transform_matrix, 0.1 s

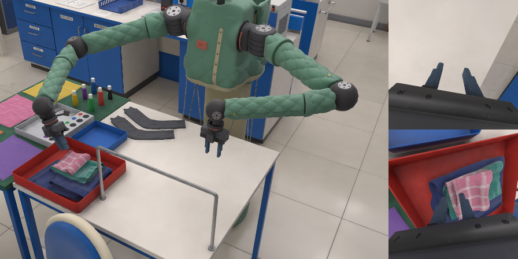R 859 -362 87, -1 42 -91, 2 91 42, 27. L 631 277 171, -1 0 -100, 0 100 0, 44. Base. Camera 1940 863 1242, -74 -38 -56, -48 87 4
right matrix: -1.000 0.021 -0.005 0.859 0.017 0.906 0.423 -0.362 0.013 0.423 -0.906 0.087; gripper: 0.027
left matrix: -1.000 0.005 -0.005 0.631 0.005 1.000 -0.001 0.277 0.005 -0.001 -1.000 0.171; gripper: 0.044
base: 0.000 0.000 0.000

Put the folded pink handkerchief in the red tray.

right matrix: -1.000 0.008 0.002 0.859 0.008 0.921 0.389 -0.365 0.001 0.389 -0.921 0.093; gripper: 0.030
left matrix: -1.000 0.005 -0.005 0.631 0.005 1.000 -0.002 0.277 0.005 -0.002 -1.000 0.171
